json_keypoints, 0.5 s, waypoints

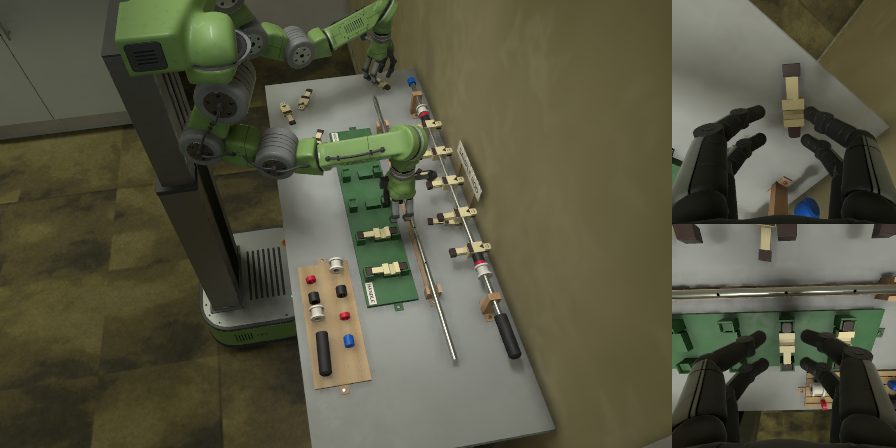R 460 -291 135, -1 -1 -100, 0 -100 1, 38, tips 18 -27 146, 18 27 146, -18 27 146, -18 -27 147. L 555 345 53, -1 -1 -100, 82 58 -1, 42, tips 18 29 147, 18 -29 147, -18 -29 147, -18 29 147. Base. Camera 179 -1058 1231, 9 56 -82, 99 -17 -1
{"right": {"points": [460.7, -290.4, 255.0, 459.7, -262.2, 134.9, 459.6, -319.9, 135.2], "thumb": [18.4, -27.0, 146.4], "index": [18.4, 26.7, 146.3], "middle": [-18.4, 27.0, 146.4], "ring": [-18.4, -26.9, 146.5]}, "left": {"points": [556.1, 346.3, 172.9, 580.7, 363.1, 52.5, 529.6, 327.2, 53.3], "thumb": [18.4, 29.5, 146.8], "index": [18.4, -29.0, 146.7], "middle": [-18.4, -29.1, 146.7], "ring": [-18.4, 29.1, 146.7]}, "base": [0.0, 0.0, 0.000]}

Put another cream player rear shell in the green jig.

{"right": {"points": [460.2, -290.7, 255.2, 459.2, -262.4, 135.0, 459.1, -320.1, 135.3], "thumb": [18.4, -27.1, 146.3], "index": [18.4, 26.2, 146.2], "middle": [-18.4, 27.1, 146.3], "ring": [-18.4, -26.4, 146.4]}, "left": {"points": [563.8, 355.0, 169.5, 587.8, 375.5, 49.6, 540.3, 334.2, 49.5], "index": [18.4, -29.4, 146.8], "middle": [-18.4, -29.4, 146.8], "ring": [-18.4, 29.4, 146.8]}}
